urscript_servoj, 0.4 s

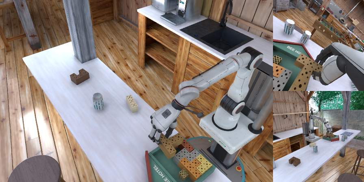R joints 2 -3 104 -13 48 -13, 629 -3 163, 2 -1 -100, 100 -3 2, 33, tips 21 39 176, 33 93 178, 9 93 177, -15 61 79, -31 60 72. Torso joints 514. Base. Camera 1121 486 1133, -40 -61 -69, -84 55 1
servoj([0.0401, -0.0561, 1.8145, -0.2253, 0.8338, -0.2256])
rq_move(194)
set_thumb([0.021, 0.039, 0.176])
set_index([0.033, 0.093, 0.178])
set_middle([0.009, 0.093, 0.177])
set_ring([-0.015, 0.061, 0.079])
set_little([-0.031, 0.060, 0.072])
set_torso([0.514])
set_base([0.000, 0.000, 0.0000])

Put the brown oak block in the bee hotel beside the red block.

servoj([0.0389, -0.0468, 1.8450, -0.0909, 0.8009, -0.3831])
rq_move(222)
set_thumb([0.024, 0.071, 0.166])
set_index([0.031, 0.077, 0.173])
set_middle([0.008, 0.078, 0.172])
set_ring([-0.015, 0.062, 0.079])
set_little([-0.030, 0.059, 0.073])
